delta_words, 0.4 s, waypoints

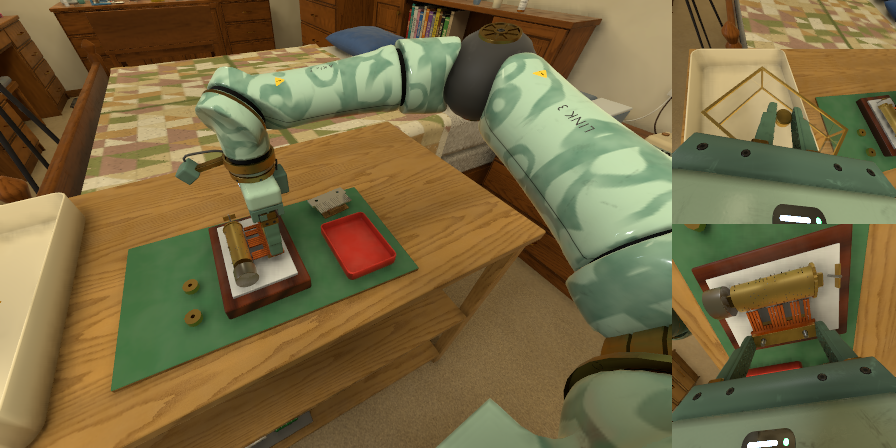R -119 345 331, 0 100 0, -43 0 90, 83. L -522 232 156, -7 57 82, 100 0 8, 21. Base. Head -31 45. Camera 1225, 0 71 71, 100 0 0

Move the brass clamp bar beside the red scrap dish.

R right 2 up 33 away 1 tipaway 0 close 9 L up 1 tipaway 0 close 21 B500500500
